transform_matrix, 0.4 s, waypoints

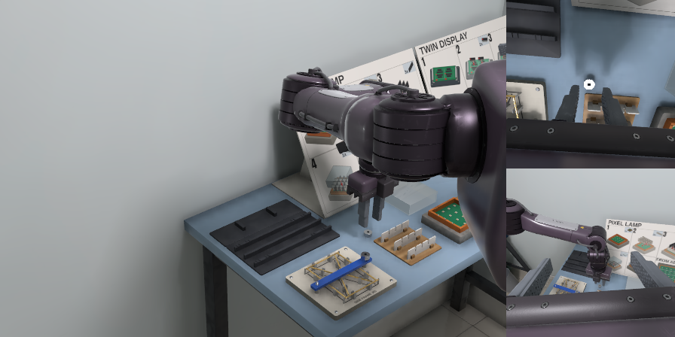R 429 -11 463, 49 79 -37, 85 -53 -2, 110. L 553 161 45, 0 0 -100, 58 -81 0, 31. Base. Camera -803 468 991, 86 -3 -51, -4 -100 0
right matrix: 0.208 0.847 0.488 0.429 0.304 -0.531 0.791 -0.011 0.930 -0.016 -0.368 0.463; gripper: 0.110
left matrix: 0.813 0.582 0.001 0.553 0.582 -0.813 -0.001 0.161 0.000 0.002 -1.000 0.045; gripper: 0.031
base: 0.000 0.000 0.000

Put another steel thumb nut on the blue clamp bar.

right matrix: 0.208 0.847 0.489 0.429 0.304 -0.531 0.791 -0.011 0.930 -0.016 -0.368 0.463
left matrix: 0.814 0.581 0.001 0.552 0.581 -0.814 -0.001 0.164 0.000 0.002 -1.000 0.011
